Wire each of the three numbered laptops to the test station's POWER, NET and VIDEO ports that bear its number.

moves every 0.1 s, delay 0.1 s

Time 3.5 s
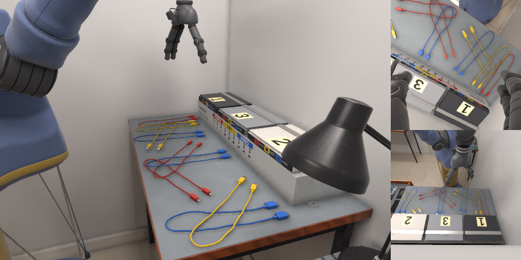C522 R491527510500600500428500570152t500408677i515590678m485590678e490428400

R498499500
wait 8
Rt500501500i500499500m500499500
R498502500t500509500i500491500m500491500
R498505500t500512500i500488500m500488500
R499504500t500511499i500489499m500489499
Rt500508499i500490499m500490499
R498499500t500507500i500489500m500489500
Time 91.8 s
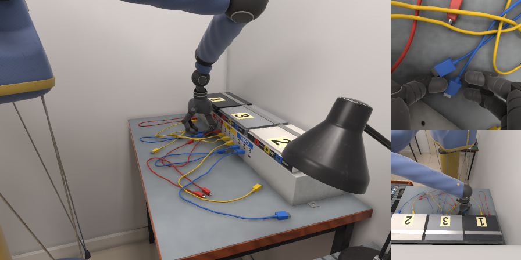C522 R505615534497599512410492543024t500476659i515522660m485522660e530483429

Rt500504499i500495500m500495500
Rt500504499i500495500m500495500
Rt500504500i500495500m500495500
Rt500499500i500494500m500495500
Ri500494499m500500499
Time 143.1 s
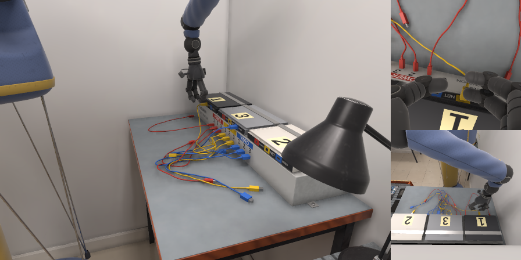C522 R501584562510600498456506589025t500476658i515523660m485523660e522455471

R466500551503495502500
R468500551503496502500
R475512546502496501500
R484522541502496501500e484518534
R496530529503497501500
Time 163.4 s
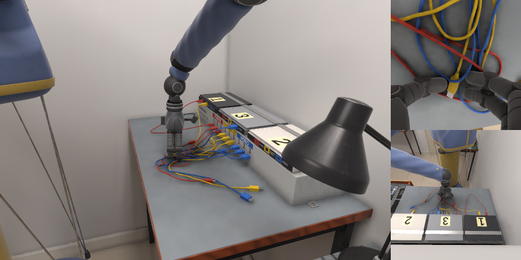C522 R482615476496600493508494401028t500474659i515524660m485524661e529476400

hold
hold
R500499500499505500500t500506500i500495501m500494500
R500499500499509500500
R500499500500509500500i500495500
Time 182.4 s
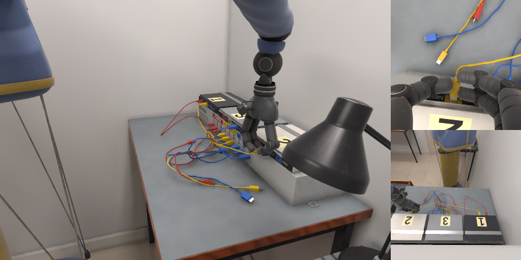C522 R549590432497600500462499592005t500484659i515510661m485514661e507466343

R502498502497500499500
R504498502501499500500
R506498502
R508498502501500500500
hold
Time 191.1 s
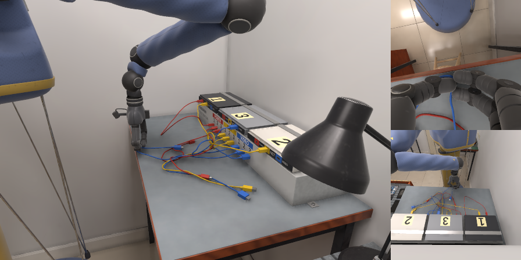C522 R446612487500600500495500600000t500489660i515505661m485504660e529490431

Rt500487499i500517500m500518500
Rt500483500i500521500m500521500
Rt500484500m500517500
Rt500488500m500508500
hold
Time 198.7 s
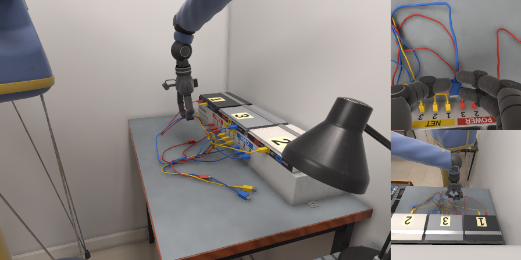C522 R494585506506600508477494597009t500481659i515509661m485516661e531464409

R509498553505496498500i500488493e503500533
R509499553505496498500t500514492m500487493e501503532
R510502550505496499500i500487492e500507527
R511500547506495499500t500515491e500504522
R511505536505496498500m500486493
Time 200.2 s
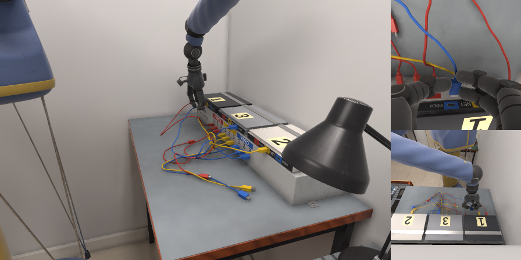C522 R505587546508597523465481592009t500482660i515509662m485516662e531467432

R511499505501502496500
R510500504501502497500
R507502503501501498500
R504503501
R502503501
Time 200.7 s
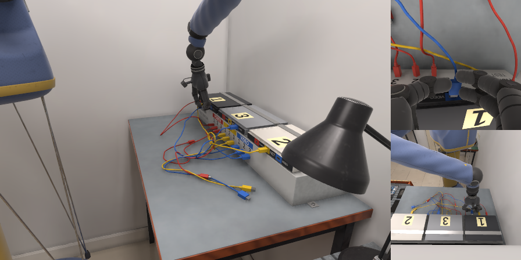C522 R510589548513596524467481592008t500482660i515509662m485516662e531468433

R502502501
R502500501t500521486i500481488m500480489
R502500501t500524484i500480486m500478487
R503500501i500479486
R503500502i500479485
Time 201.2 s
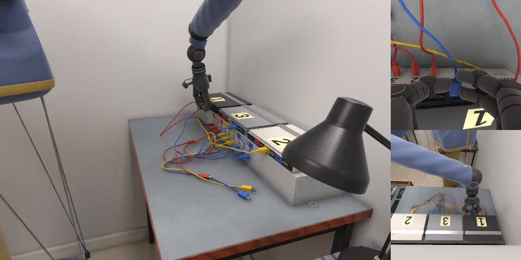C522 R511589549514596524466481592008t500482660i515509662m485516662e531468433

Rt500525483m500477487
Ri500478484m500477486
hold
Rt500526482m500476486
R501500501
R497499500t500527481i500477483m500476485
R492497498e501497498
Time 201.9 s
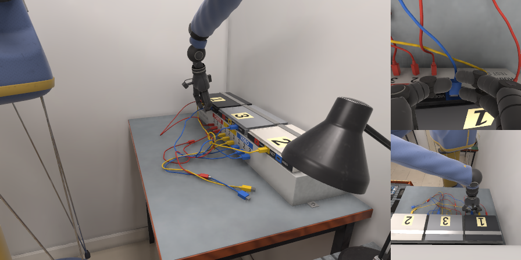C522 R511589549514596524467481592008t500482660i515509662m485516662e531468433

R486493496
R485492496t500526482i500477484m500476486
Rt500523485i500480487m500479488
R497497499t500521487i500482488m500481489
hold
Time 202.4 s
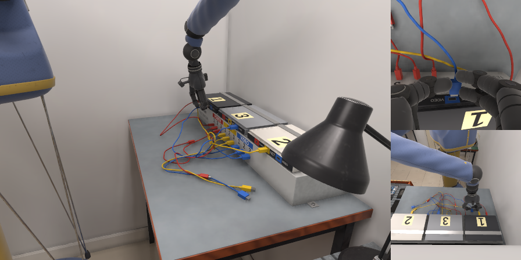C522 R507587547514596524466481592008t500482660i515509663m485516662e531466433

hold
R503498501498500500500
R506498502497500500500
R506499503
R504502502
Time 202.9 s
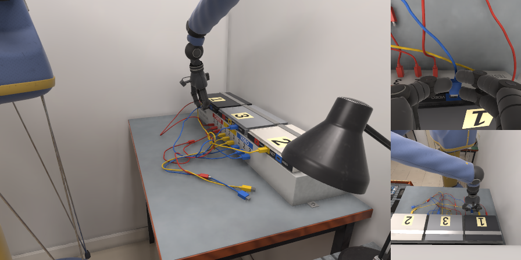C522 R510588548513597522467484593008t500482660i515509663m485516662e531466434

R503503501
R503503501
R502501501
R501499501
R502498501t500523484i500480486m500478488
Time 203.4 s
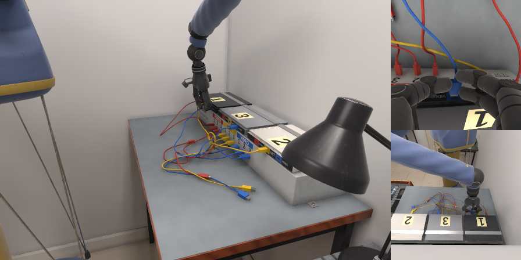C522 R511589548513597522466484593008t500482660i515509663m485516662e531467435

R502498502t500525482i500478484m500477486
Rt500527480i500476483m500475485
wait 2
R498498500
R494497499
R488494497
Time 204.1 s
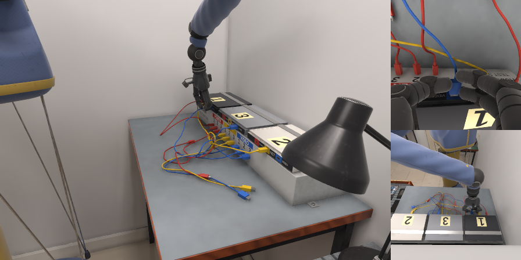C522 R511589548513597522467484593008t500482660i515509663m485516662e531467435

R484491496t500526481i500477483
R488492496t500524484i500479486m500478487
Rt500521486i500481487m500480489
R498498500
hold
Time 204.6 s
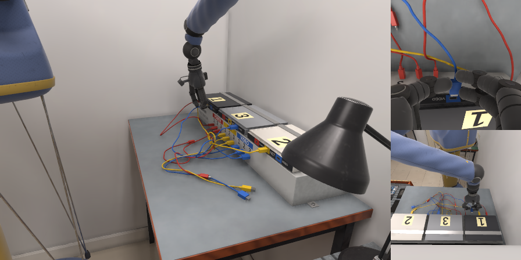C522 R507587547513597522467484593008t500482660i515509663m485516662e531466434

R499499501
R503500502e500500500
R506500503e501500499
R507501503e501501499
R505503502
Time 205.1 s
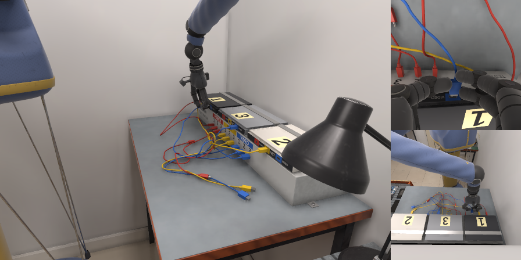C522 R509587548513597522467484593008t500482660i515509663m485516662e531466435

R503504501
R502502501
R502500501
R502499501
R502499501t500523484i500480486m500478487
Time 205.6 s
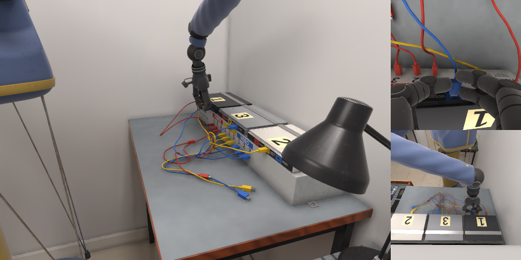C522 R511589548513597522466484593008t500482660i515509663m485516662e531467435

R502499502t500526482i500478484m500476486
Rt500528480i500476482m500474484
hold
R501499501
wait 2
R498498500
R493497499
R487494497
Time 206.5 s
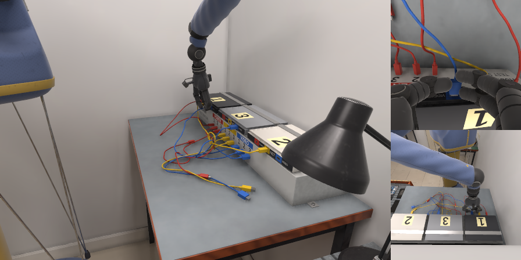C522 R511589548513597522467484593008t500482660i515509663m485516662e531467435

R485491495t500526481i500477483m500475485
R489492496t500524484i500479486m500478487
Rt500521486i500481487m500480488
hold
hold
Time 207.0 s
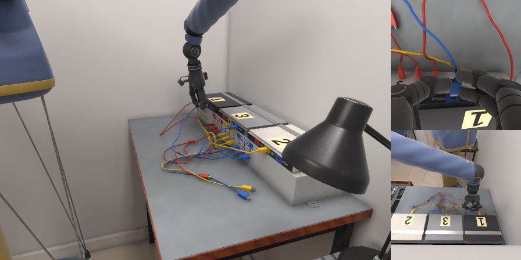C522 R507586547514597522467484593008t500482660i515509663m485516662e531466434

hold
R502500502
R506500503501500500500
R507502502
R506503501
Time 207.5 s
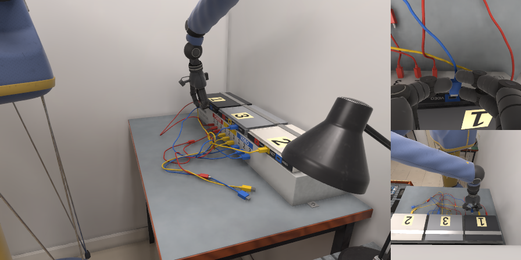C522 R509587548513597522467483593008t500482660i515509663m485516662e531467434

R503504501
R502503502e500501501
R502500502500500501500
R502497501499500502500
R502497501498500504500t500524484i500479485m500478487
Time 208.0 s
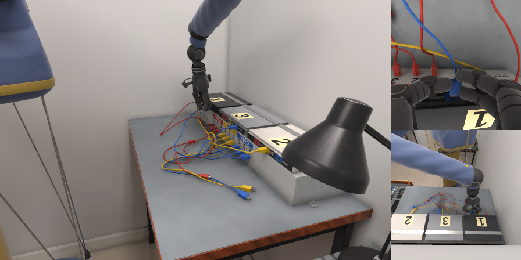C522 R511589549512597522467483593008t500482660i515509663m485516662e531467434

R503497501498500505500t500526482i500478484m500476486
R502497501499500504500t500528480i500476482m500474484
hold
hold
R501499501503500498500
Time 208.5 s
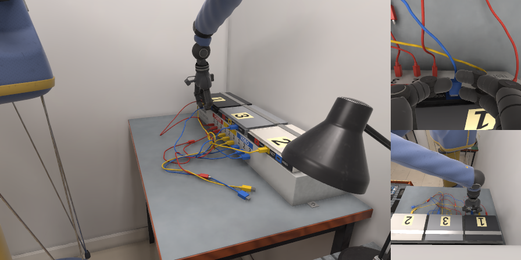C522 R511588548506598520467483593008t500482660i515509663m485516662e531467434

R501500501505501496500
R502499501500501496500
R503499502495500496500
R504499503497500497500
R505498503502500499500
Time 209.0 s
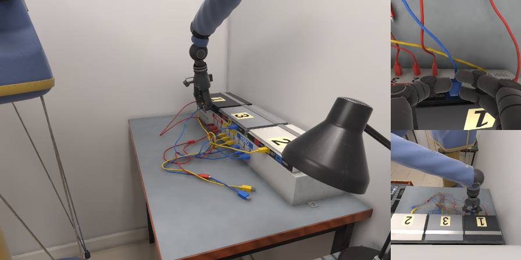C522 R512589549512597520467485593008t500482660i515508663m485516662e530467436

R507498502
R508498502
hold
R507499504
hold
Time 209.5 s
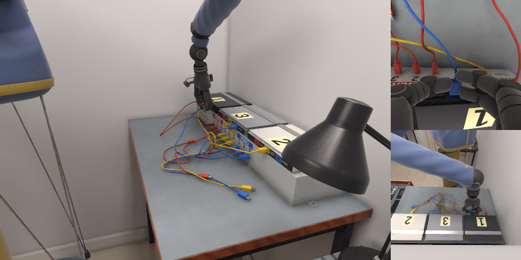C522 R512589549511597522466483593008t500482660i515509663m485516662e531467434

R503498502
Rt500527480i500476483m500475484
R501499501t500520487i500485488m500482489
R498498501t500504496i500503495m500497495
R497495500t500492498i500515497m500508497
R495490498500499500500t500490499i500518497m500510498
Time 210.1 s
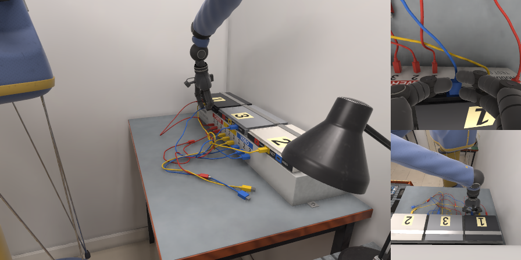C522 R513589549512597522467483593011t500481659i515512660m485517660e531467434

R488485486498495500500t500489500i500515500m500510500
R482485471496490501500t500495500i500506500m500505500e501488481
R480490458494485501500t500499500i500501501m500501500e501488475
R478496451492483501500t500501500e501492475
R478504450492483501500e500499476
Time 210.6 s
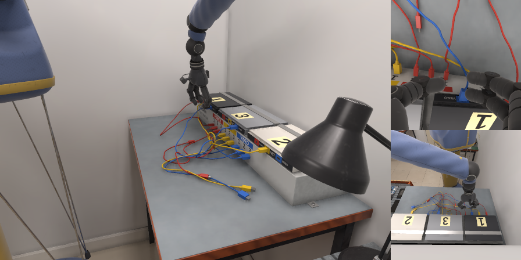C522 R506584535508598517452489587032t500472658i515526660m485526660e531462427

R480509456493484501500e500502480
R483520462493487501500e500510486
R486523470495491500500e501511489
R488530476496494500500e500516493
R491530483498496500500e500516494
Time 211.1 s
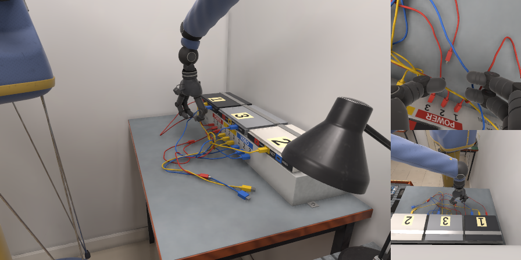C522 R497593514504600508433497574031t500473658i515526660m485526660e531464417

R492532485499498500500
R493530486499498500500
R494523489499498500500
R495516493
R497508497
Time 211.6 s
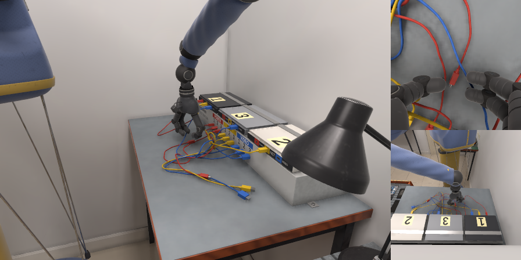C522 R494609507504600506429498571031t500473658i515526660m485526660e531474416

R498502499m500499501
hold
hold
R498504502500511499500t500502499i500498499m500498499e500503506
R498510503499521499500t500510496i500492497m500492497
R498513503499517499500t500503499i500497499m500497499
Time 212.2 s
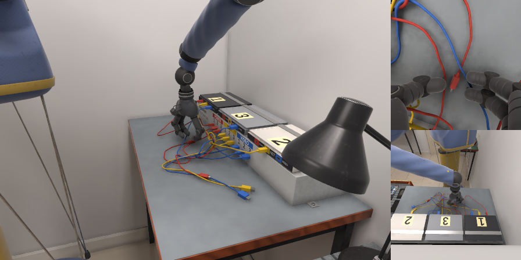C522 R494612507505600506437499578028t500474658i515525660m485524660e531476419

R499512501t500510496i500491497m500491497
Rt500499501i500499500m500499500
R498501499t500497503i500502502m500503502
Rm500506503
Rt500497502m500505503
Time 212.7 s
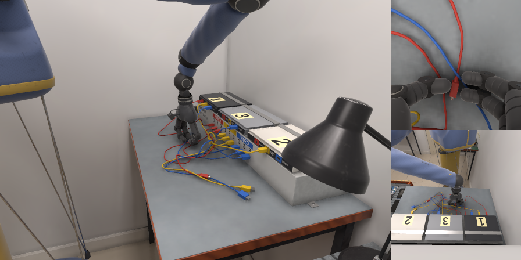C522 R494616508506600504446500584018t500479657i515519658m485519658e531478420

Rm500503502
Ri500501500
R499499500
Rt500506500i500495500m500494500
Rt500505500m500494499
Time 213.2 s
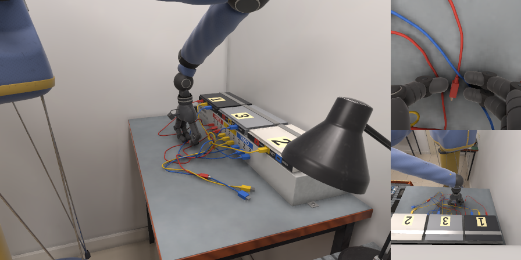C522 R494616508506600504446500584024t500477659i515522660m485524661e531478420

Rt500505500i500495500m500494499
Rt500503500i500495500m500494499
Ri500495500m500495500
Rt500498500i500495500m500495500
Ri500495500m500495500
